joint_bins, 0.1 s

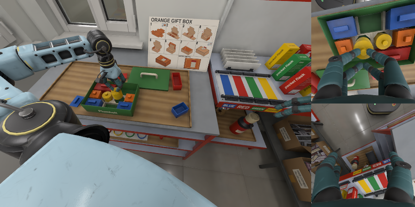R joints 88 52 -74 89 -91 104 128, 515 -276 208, 0 0 -100, 0 100 0, 112, tips 19 -66 131, 19 66 131, -19 66 131, -19 -66 131. L joints 79 99 -83 122 -90 86 128, 345 420 118, -1 0 -100, -26 96 1, 10, tips 18 14 131, 19 -13 131, -19 -7 128, -19 7 128. Torso joints 685. Base. Head 33 56. Camera 113 39 553, 47 30 -83, 54 -84 0

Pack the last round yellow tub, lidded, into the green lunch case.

128 128 128 128 128 128 128 255 128 128 128 128 128 128 128 128 128 128 128 128 125 127 126 127 125 123 128 0 128 127 127 128 130 127 128 129 127 128 127 127 128 128 128 128 128 128
